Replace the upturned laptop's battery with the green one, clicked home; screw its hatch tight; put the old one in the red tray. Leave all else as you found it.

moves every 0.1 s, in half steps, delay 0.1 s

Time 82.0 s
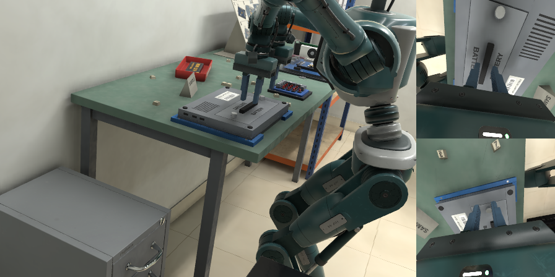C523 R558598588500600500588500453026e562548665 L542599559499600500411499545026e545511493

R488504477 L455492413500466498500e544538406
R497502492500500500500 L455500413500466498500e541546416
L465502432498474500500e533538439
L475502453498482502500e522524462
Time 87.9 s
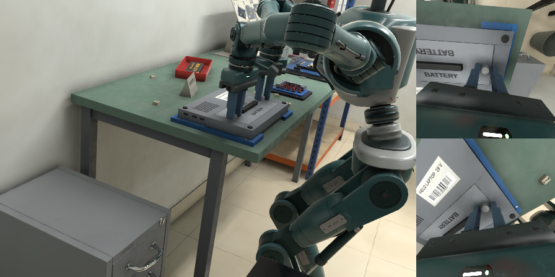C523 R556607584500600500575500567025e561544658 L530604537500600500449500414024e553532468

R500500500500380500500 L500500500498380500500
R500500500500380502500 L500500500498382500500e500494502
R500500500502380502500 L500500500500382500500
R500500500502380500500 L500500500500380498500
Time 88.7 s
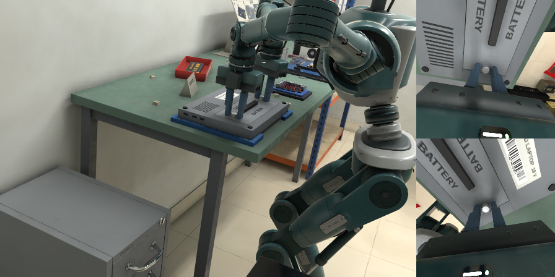C523 R556606584500600500423500564025e560548659 L530604537500600500593500462024e554529469

R500500500502380500500 L500500500498380500500e500494504
R500500500502378500500 L500500500500380500500
R500500500500380500500 L500500500500380500500
R500500500500380500500 L500500500500378500500
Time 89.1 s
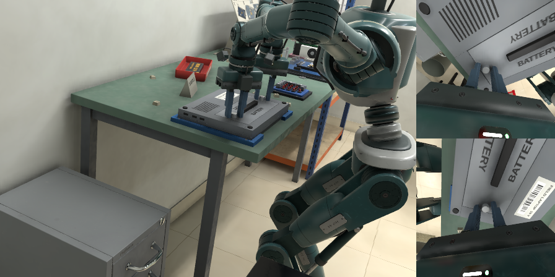C523 R556606584500600500402500482025e560549659 L530604537500600500589500546024e554527470

R500500500500380502500 L500500500498380498500e502488502
R500500500502378502500 L500498500498380498500
R500500500502380500500 L500500500498380500500
R500498500502380500500 L500500500498380500500e502488504
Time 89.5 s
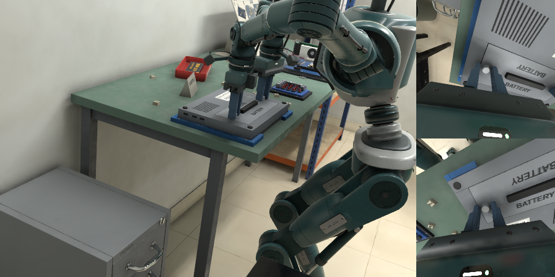C523 R556606584500600500449500414025e560551659 L530604537500600500523500597024e554524471

R500498500502382500500 L500500500500380500500
R500500500502380500500 L500500500500380500500
R500502500500380500500 L500500500498380500500
R500500500500380500500 L500500500498380498500e501484512
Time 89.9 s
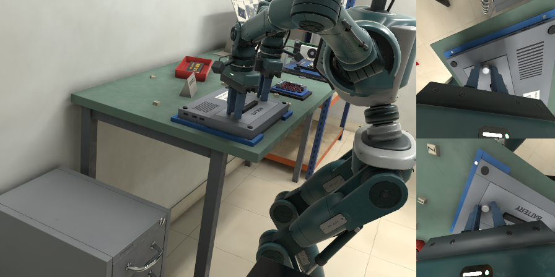C523 R556606584500600500532500405025e560551659 L530604537500600500441500581024e555521472

R500500500502380500500 L500500500498380498500
R500500500502388500500 L500498500500388500500
R500500500500428500500 L500498500500428500500
R500500500500472500500 L500500500500472500500
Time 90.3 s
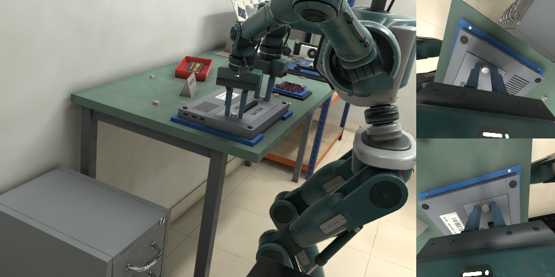C523 R556606584500600500591500458025e560552659 L530604537500600500401500513024e555517474

R500500500
hold
R500500500500508500484 L500500500500508500484
R500500500500548500500 L500500500500548500500e497514492
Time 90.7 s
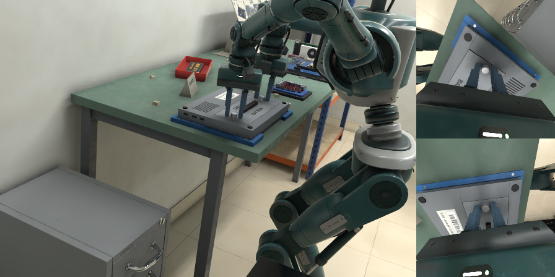C523 R556606584500600500593500462025e560553659 L530604537500600500400500508024e556516475

R500500500500592500500 L500500500500592500500
R500500500500616500500 L500500500502616500500
R500500500498618500500 L500500500502620502500
R500500500498620500500 L500500500502620502500e497522490
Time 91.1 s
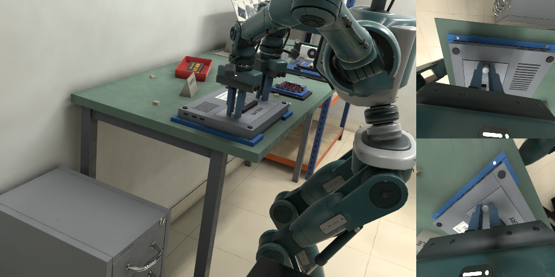C523 R556606584500600500552500414015e560552659 L530604537500600500425500566014e555519473

R500500500498622500500 L500502500500622502500
R500500500498620500500 L500502500500620500500
R500500500498620500500 L500502500502620500500e499518492
R500500500498620500500 L500502500502620500500
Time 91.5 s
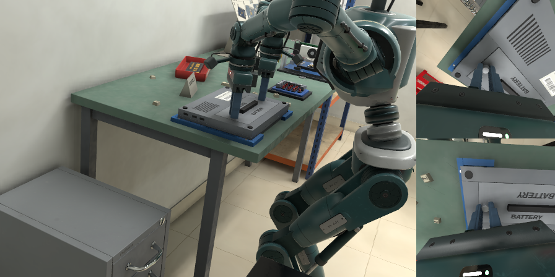C523 R556606584500600500469500405015e560551659 L530604538500600500502500600014e554523472

R500500500498620500500e502490502 L500502500502620500500
R500500498498620500500 L500502498502618500500
R500500498498620500500 L500502498502620500500
R500500498498620500500 L500502498502622502500
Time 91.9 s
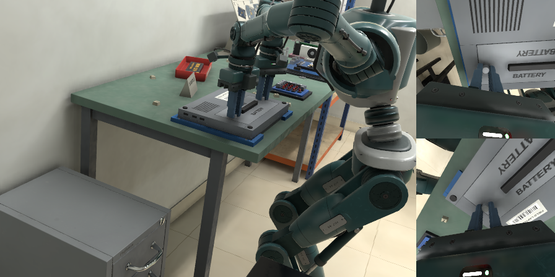C523 R556606584500600500408500462015e560550659 L530604538500600500576500565014e554526470

R500502498498620500500 L500502498502622502500e497514494
R500502498498622500500 L500502498500620500500
R500502498498620500500 L500502498500620500500
R500502498498620500500 L500502498500620500500e498514496
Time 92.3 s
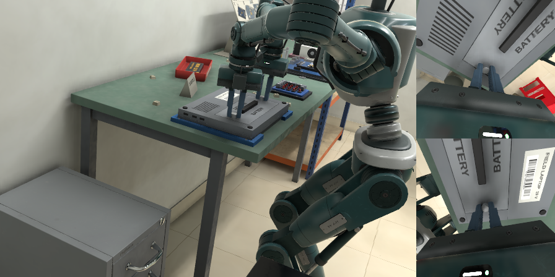C523 R556606584500600500411500545015e560548659 L530604538500600500599500484014e554528469

R500502498498620500500 L500502498500620500500
R498502498498622500500 L498502498500620500500
R498502498498620500500 L498502498502620500500
R498502498498620500500 L498502500502622500500e498512496
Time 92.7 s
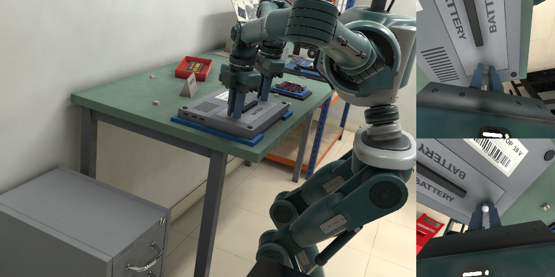C523 R556606584500600500477500597015e560547659 L530604538500600500552500414014e553530469

R498502500498620500500 L498502500500620500500
R498502500498620500500 L498502500502620502500
R500502500498622500500 L498502500502620502500e500510496
R500502500498622500500 L498502500502622502500
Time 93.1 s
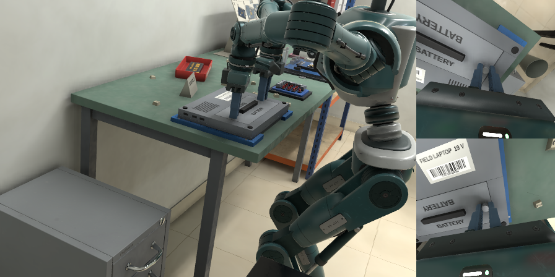C523 R556606584500600500558500581015e560546658 L530604538500600500469500405014e553531468

R500502500498612500500 L498502500502612500500
R500502500498572500500 L498502500502572500500
L498502500500528500500
hold
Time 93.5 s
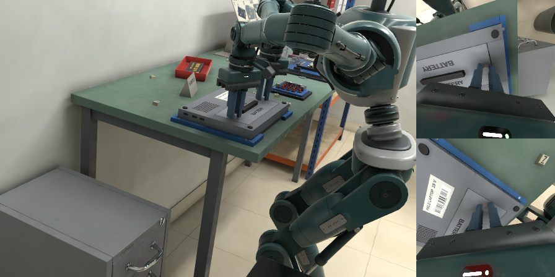C523 R556606584500600500596500530015e561545659 L530604537500600500418500443014e553532468

hold
L500500500500500500500
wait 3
R500502500502452500510 L500502500500450500510
R500502500502404502500 L500502500500402500500
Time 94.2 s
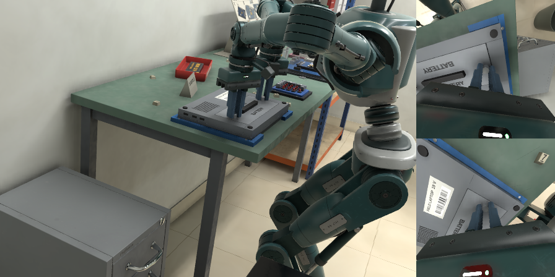C523 R556606584500600500595500531015e561544659 L530604537500600500419500442015e553532468

R500502500500380502500 L500502500500380500500e502496500
R500500500500380500500 L500500500500382500500
R498498500502378500500 L500500500500380500500
R498498500502380500500 L500500500498380498500e500492504
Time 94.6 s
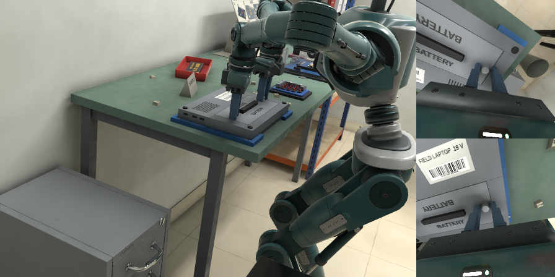C523 R556607584500600500540500592025e560546659 L530605537500600500489500401024e553531468

R500500500502380500500 L500500500498380498500
R500500500500380500500 L500500502500380500500
R500500500500380500500 L500500500500378500500e502492502
R500500500500380502500 L500500500500380500500
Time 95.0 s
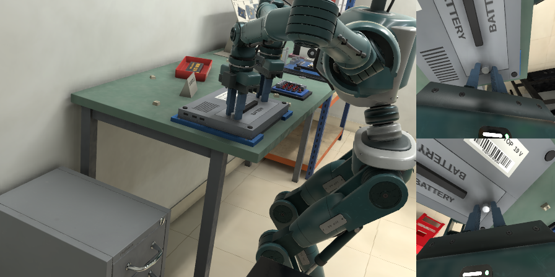C523 R556606584500600500456500590025e560548659 L530605538500600500569500427024e554529469

R500500500500380502500 L500500500498382500500
R500500500502380500500 L500500500498380500500e500492504
R500500502502380500500 L500498500500380500500
R500500500502380500500 L500500500500380498500
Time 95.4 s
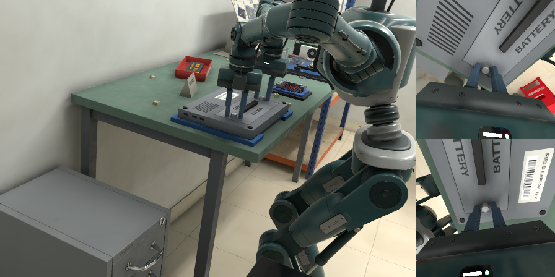C523 R556606584500600500403500525025e560549659 L530605538500600500600500505024e554527470

R500500500500380500500 L500500500500380498500
R500500500500380500500 L500500500498380500500e501490506
R500500500502380500500 L500500500498380500500
R500500500502380500500 L500500500498378500500
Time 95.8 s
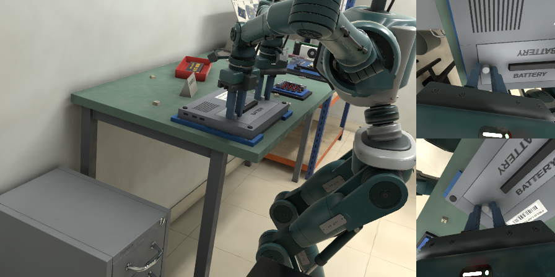C523 R556606584500600500418500443025e560551659 L530605537500600500562500579024e554525471

R500500500500380500500 L498498500500380500500
R500500500500380500500 L500500500500380500500e501486506
R500500500502380500500 L500500500498380498500
R500500500502380500500 L500500500498380498500
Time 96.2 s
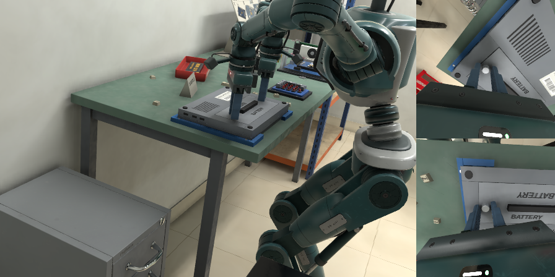C523 R556606584500600500489500401025e560552659 L530604537500600500481500598024e555521472

R500500500500378500500 L500500500498378500500e503484508
R500500500500380500500 L500500500500380500500
R500500500502380502500 L500500500500380500500
R500500500502388502500 L500498500498388500500
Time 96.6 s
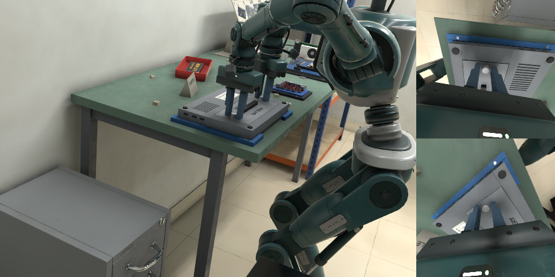C523 R556606584500600500569500427025e560553659 L530605537500600500413500548024e555518474

R502500500500428500500 L500498500498428500500
R500500500500472500500 L500500500500472498500
hold
hold
